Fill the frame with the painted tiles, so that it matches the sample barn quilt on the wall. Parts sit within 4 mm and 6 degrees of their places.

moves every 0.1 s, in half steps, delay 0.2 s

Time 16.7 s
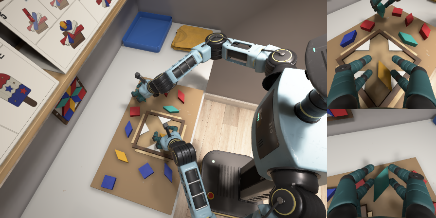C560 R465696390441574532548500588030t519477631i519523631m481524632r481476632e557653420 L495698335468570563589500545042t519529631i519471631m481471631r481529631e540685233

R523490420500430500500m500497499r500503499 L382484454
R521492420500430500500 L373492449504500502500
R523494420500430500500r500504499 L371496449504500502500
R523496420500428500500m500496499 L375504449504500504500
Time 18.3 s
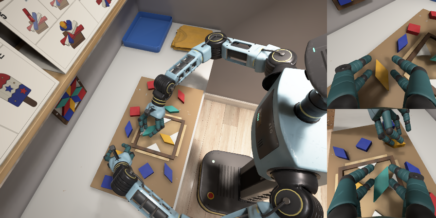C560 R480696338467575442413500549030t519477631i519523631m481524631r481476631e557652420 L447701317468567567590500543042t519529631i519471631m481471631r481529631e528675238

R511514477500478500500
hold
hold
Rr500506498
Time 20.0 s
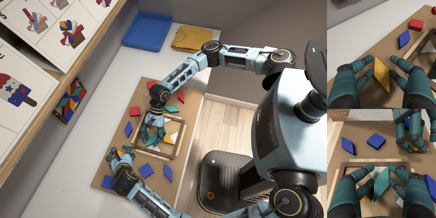C560 R482705330479574437405500531031t519476631i519523631m481524631r481476631e553658413 L447706317468567567590500543034t519525631i519475631m481475631r481525631e529677239

Rm500503500r500497500 Lt500483493i500526489m500528488r500472488
Rm500503501r500496501 Lt500504502i500493502m500501500r500501500
R502488500m500503501r500497501 Lt500510504r500501500
R502468500
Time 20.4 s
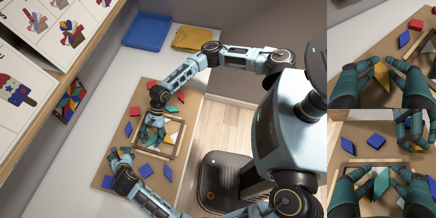C560 R482705330479574437405500531042t519471631i519529631m481526630r481474630e553658413 L447706317468567567590500543004t519513627i519492625m481477631r481522631e529677239

R501456510500502500500t500492500i500507500m500509500r500492500e499476510 L502484500m500501500r500499500
R501460526498508500500r500492500 L502460500r500498500
R500472552498520500500 L509444507
R499480580498530502500 L522442521m500502500r500497500
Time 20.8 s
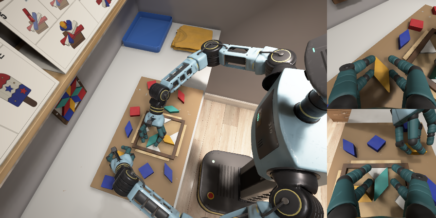C560 R481701330479574437405500531044t519470631i519530631m481529631r481471631e553656414 L447706317468567567590500543028t519522631i519479631m481476631r481525631e529677239

R497484608498540502500 L542452541502500500500
R497484629498548502500 L563460562m500503500
R498486641498552500500 L583472580502498500500r500497499
R497490645498554502500 L598480596500498500500m500503499
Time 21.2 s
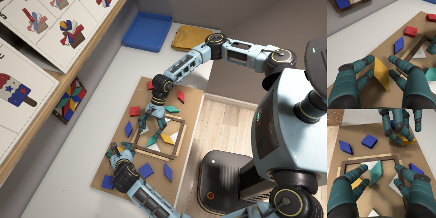C560 R481697342470574440410500545056t519463631i519536631m481536631r481464631e558653422 L449697320468567567590500543029t519522631i519477631m481476632r481524631e528675238

R497494647498556502500 L605490603500498500500m500503499r500496499
R497498649498556502500 L603500603500498500500e509528543
R497500649498556502500 L594508591m500504499e513530546
R497504647500556502500 L582514578502498500500
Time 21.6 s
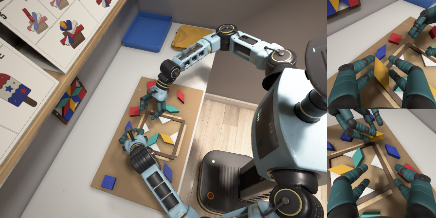C560 R479695365452573450428500569056t519463631i519536631m481536631r481464631e571651432 L464694334467567567590500544029t519522631i519477631m481476632r481524631e529677240

R498508643500554502500 L564518558
R498510637500552502500 L544520539r500496499
R498512625500548502500 L527516523m500505498
R498514604502542502500
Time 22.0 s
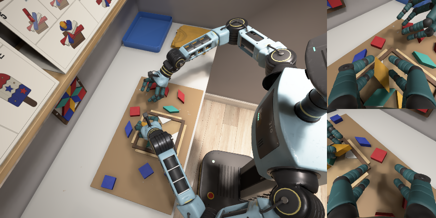C560 R478696390439572467453501588057t519463631i519536631m481536631r481464631e582648438 L477696348466567566589500545029t519522631i519477631m481476631r481524631e531682247

R499518580502532502500 Lr500495499
R500522554502522502500 Lm500505499
R503522530
R502514514
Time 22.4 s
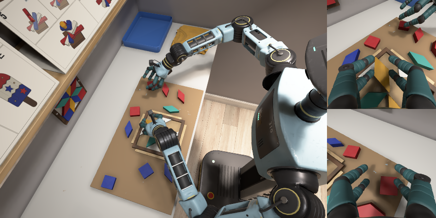C560 R477699409432571483476500597057t519463631i519536631m481536631r481464631e588648440 L481698351466567566589500545029t519522631i519477631m481477631r481524631e532684249

hold
R502500500500502500500 Lr500494499
hold
Lm500506499
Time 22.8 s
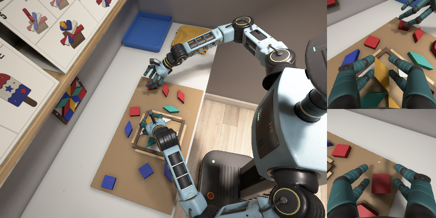C560 R477702414430571486481500598057t519463631i519536631m481536631r481464631e589648440 L481698351466567567589500545029t519522631i519477631m481477631r481524631e532684249

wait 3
R500498496 Lr500494498
R499498494 Lr500493498
hold
hold
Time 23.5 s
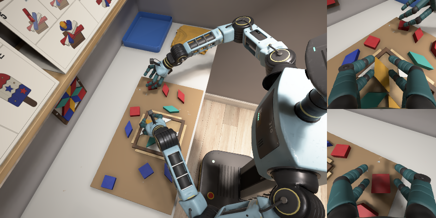C560 R477702414430571487481500598057t519463631i519536631m481536631r481464631e589648440 L481698351466567567589500545029t519522631i519477631m481477631r481524631e532684249

hold
R502512496 L502510498m500507498
R505526495 L504522496500498500500
R504532496e492504497 L504530496
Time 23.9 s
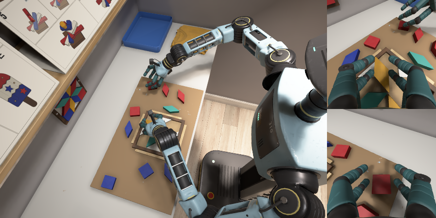C560 R477702413430571487481500598057t519463631i519536631m481536631r481464631e588648440 L481698351466567567589500545029t519522631i519477631m481476631r481523631e532684249

R504526496t500505500i500495500m500495500r500505500 L502530498
R502514496 L498522498
Rt500505500i500495500m500495500r500505500 L496514500t500507500i500494500m500501499r500500498
Ri500496499m500496499r500504499 Lm500500499r500501498
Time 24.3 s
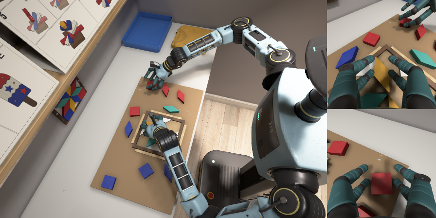C560 R477706413430571487481500598053t519465631i519534631m481535631r481465631e588649439 L481703351466567566589500546029t519522631i519477631m481477631r481523631e534685248

Rt500509498i500487497m500486497r500513497 Li500494500m500499499r500502499
Rt500515496i500478494m500477494r500523494 Lm500498500r500502500
R502494498t500499500i500501500m500499500r500501500 Lm500497500r500502500
R502472498t500495501i500508502m500500501 Lm500496500r500503501
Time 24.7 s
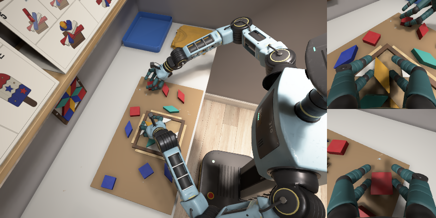C560 R477707413430571487481500598038t519472631i519526630m481531630r481469631e588649439 L480704351466567566589500546041t519529631i519472631m481475630r481525630e534685249

R502450496502498500500 L502496498r500503501
R508442481502492500500 L502478498
R518448464500484500500 L500460496t500506500i500494500m500493500r500508500
R529458437500470500500t500499500m500497500 L490458481500494500500t500507500i500493500m500492500r500508500
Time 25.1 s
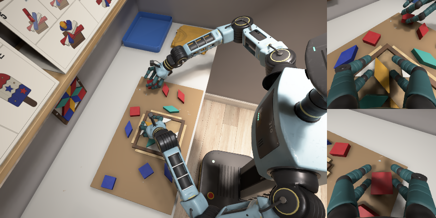C560 R477702413430571486481500598042t519471631i519528631m481532631r481469631e588648440 L480704351466567566589500546043t519529631i519471631m481472630r481528631e534685249

R538466414500458500500r500502500 L476468463498486500500
R549476391500448500500m500496500 L457478437498476500500
R557482376500440500500 L441482415498468500500e504496466
R562488366500436500500r500503501 L426484393498458500500
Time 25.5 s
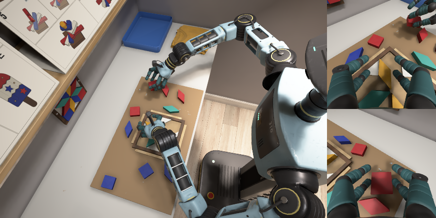C560 R482696402434571475465500594044t519470631i519530631m481532632r481469631e590646441 L478698348463567564587500550055t519536631i519465631m481465630r481535631e532683248

R564494362500432500500 L415486379500452500500
R566500363498432498500m500497499r500504500 L408488371498448500500
R564504364498432498500m500496499 L407492366498448498500
R562508368498434498500r500505499e455516485 L405498366498446498500
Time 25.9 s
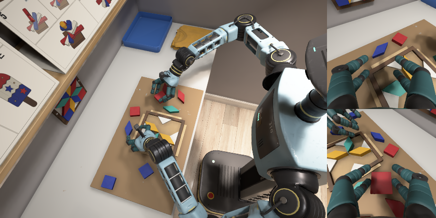C560 R492694381446571454435499576044t519470631i519530631m481531632r481468632e590646441 L465696331450568554573500568056t519536631i519464631m481464630r481536631e533682241

R559510376500438500500e448516480 L405504366498446498500
R553514393500446500500m500496499 L410508371498448500500
R544516413500456500500r500505499 L416510377498452500500e499494492
R531518437498470500500 L428514393498458500500
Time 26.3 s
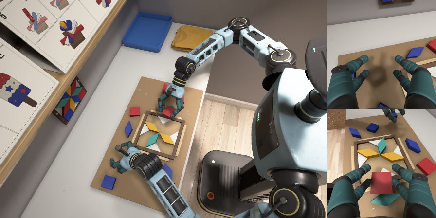C560 R502696360466571438412499548044t519470631i519530631m481531631r481469632e584649438 L449696309437569536550499587056t519536631i519464631m481464630r481536631e533680235

R521518458498480500500 L442520413498466500500
R513512477m500495499r500505498 L459524439498474500500
L474526461500482500500
R504502496500498500500 L488520479
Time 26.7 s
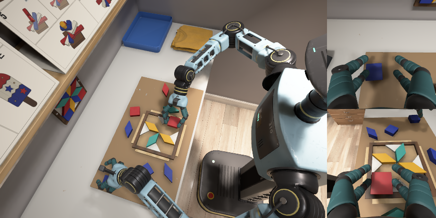C560 R507699350477571433405500532044t519470631i519530631m481531631r481469632e578651436 L437698292431570521529500596056t519536631i519464631m481464630r481536631e533679234

hold
hold
Rm500494499
R502498500r500506499
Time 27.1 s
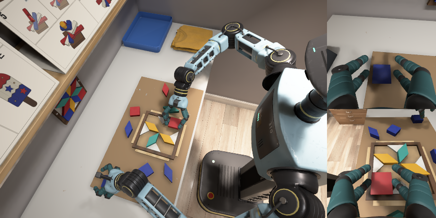C560 R507699349478571433405500531044t519470631i519530631m481531631r481469631e578652435 L435702288430570517523499597056t519536631i519464631m481464630r481536631e533679234

Rr500506500
hold
hold
R502500500
R502500502m500493499
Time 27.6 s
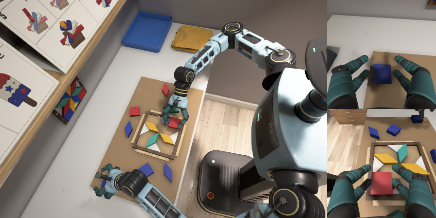C560 R507699349478571433405500531044t519470631i519530631m481531631r481469631e578652435 L435702288430570517523500597056t519536631i519464631m481464630r481536631e533679234

hold
Rr500507499
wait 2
R502510498498500496500 L502512500
R502522496499498494500m500493499 L502526502
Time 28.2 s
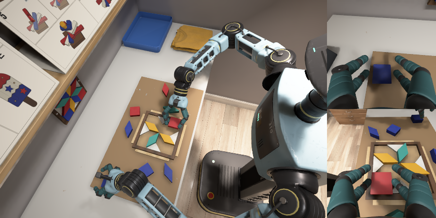C560 R507699349478571433405500531044t519470631i519530631m481531631r481469631e578652435 L435702288430570517523500597056t519536631i519464631m481464630r481536631e533679234

R500530496497498490500 L502530502
R500528500495500487500 L500526500t500495500i500505500m500505500r500495500
R502520502 L502514500
R506512503t500494500i500506500m500499500r500501499 Lt500495500
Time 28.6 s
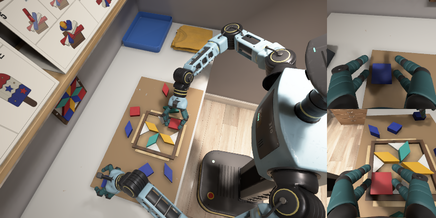C560 R507702349481571432405503530044t519470631i519530631m481531631r481469631e577653434 L435705288430570517523500597056t519536631i519464631m481464630r481536631e534680234

R506506503500500498500m500501500r500500499 Li500504500m500504500r500496500
Ri500506500r500499499 Lt500492499i500513498m500513498r500487498
Rm500502500r500499500 Lt500485496i500523494m500523494r500477494
Rm500502500r500498500 Lt500485496i500523493m500525493r500475493
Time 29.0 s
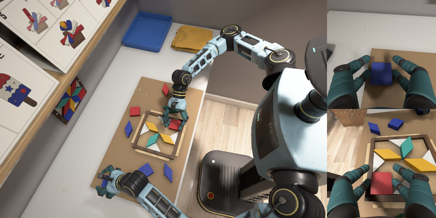C560 R508705349484570431405508530051t519466631i519533631m481531631r481468631e577654434 L435707288430570517523500597047t519531631i519469631m481468631r481532631e534680234

Rm500503500r500497500 Lt500505501i500492501m500500501r500500501
Rm500503500r500496500 L502494500i500484504
Rm500503500 L502474500t500512503
R502494498500500502500 L502452500500502502500r500499500
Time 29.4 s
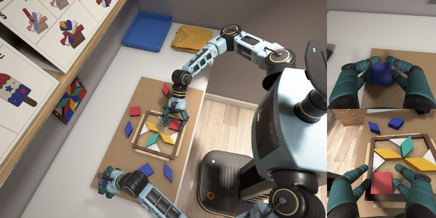C560 R508705349484571431405508530056t519464631i519536631m481533631r481467631e577654434 L435707288430570517523500597015t519518628i519488626m481470631r481530631e534680234

R504476498503500508500 L511444505500508502500m500502500r500498499
R504458498504502515500 L525450511500518500500
R496456504504508515500 L542462521498530500500m500503499
R481466510505516509500 L557472529500542500500r500497499
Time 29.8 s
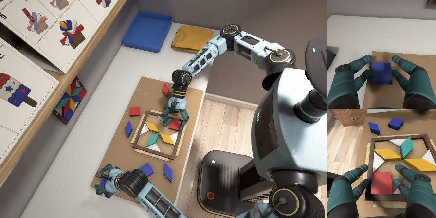C560 R508704349483571431405507530056t519464631i519536631m481536631r481464631e577654434 L435701289430569518525500597043t519530631i519471631m481468632r481532632e533679233

R460476515504528502500 L572480539500552500500e520496464
R443482522504538500500 L582486544500560500500e522496462
R428482528504548498500 L587488546500564500500m500503500e520494464
R419484535504556498500 L589490549500566500500m500504500r500497500e516490468
